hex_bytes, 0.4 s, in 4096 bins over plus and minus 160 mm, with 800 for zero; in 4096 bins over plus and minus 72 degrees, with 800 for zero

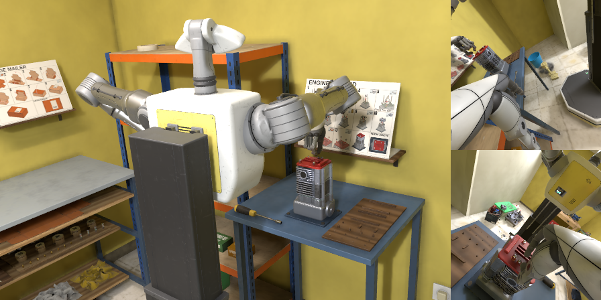R 316 567 1593, -2 100 -9, -55 -9 -83, 5, tips 17 36 122, 18 66 124, 7 47 78, -11 44 71. L -192 701 1605, 0 100 0, -93 0 36, 74, tips 9 10 133, 16 -112 134, 6 -47 81, -11 -43 72. Base. Camera 817, -2 31 95, 100 8 0

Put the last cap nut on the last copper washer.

8207E88198017F2854F398008008008008008008017FE814800800800800800800800800800498800800800800800800800800800800800800800800800
